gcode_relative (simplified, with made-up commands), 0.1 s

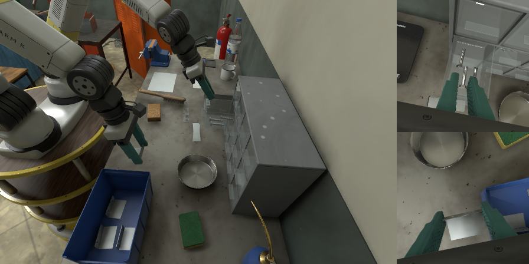R 518 -238 165, 26 0 -97, 0 -100 0, 59. L 734 7 234, 53 0 -85, 0 -100 0, 16. Camera 677 -599 642, 3 70 -71, 100 3 8

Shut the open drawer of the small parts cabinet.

T1 G91 G1 X0.6 Y-23.6 Z1.8 A0.0 B0.0 C0.0 S49.1
T2 G91 G1 X-12.5 Y-2.1 Z-4.2 A0.3 B-2.1 C0.0 S16.3
